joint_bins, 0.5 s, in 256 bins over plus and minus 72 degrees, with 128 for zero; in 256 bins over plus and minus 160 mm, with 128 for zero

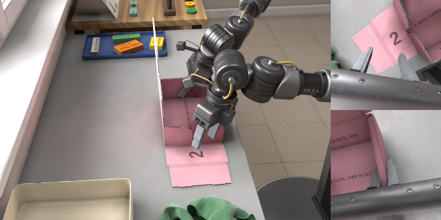R joints 14 17 -61 94 23 -71 44, 470 -115 24, 52 -3 -85, -5 -100 0, 9. L joints 1 -5 0 107 -9 -95 -40, 457 203 88, 24 -8 -97, -73 -68 -12, 56. Torso joints 890. Base. Camera 632 1035 775, -8 -81 -58, -99 11 -3

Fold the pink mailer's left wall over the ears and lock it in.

128 128 128 128 128 128 128 16 139 133 130 104 149 127 162 131 128 128 128 128
